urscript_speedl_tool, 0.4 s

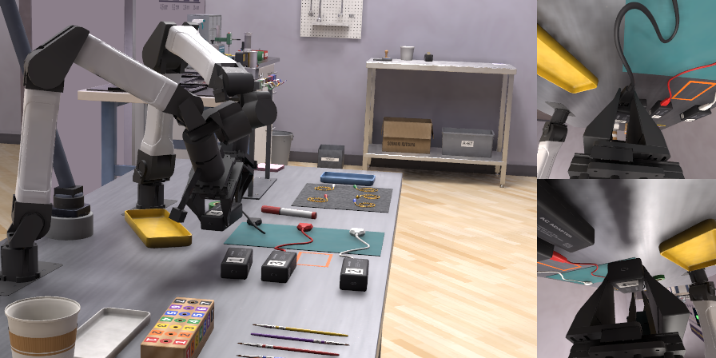R -91 409 1687, 20 79 58, -95 3 30, 48. L -60 403 1815, -10 91 -41, 96 -3 -29, 19. Camera 484, 1 19 98, 100 -3 0

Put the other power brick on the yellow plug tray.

speedl(in_tool([-0.015, -0.003, 0.012, -0.01, 0.00, 0.00]), a=5) # right
rq_move(127) # right
speedl(in_tool([0.005, 0.004, -0.001, -0.01, 0.00, 0.00]), a=5) # left
rq_move(225) # left
